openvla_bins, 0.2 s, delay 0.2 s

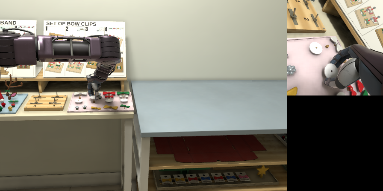R -237 3 1382, -2 93 38, -59 -32 74, 32, tips 12 15 105, 20 59 105, 5 59 105, -8 34 52, -18 33 47. Base. Camera 578, 3 -92 -38

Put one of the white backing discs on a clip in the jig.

128 128 128 128 128 128 56 128 128 128 128 128 128 128 128 128 128 128 128 128 128 128 128 128 128
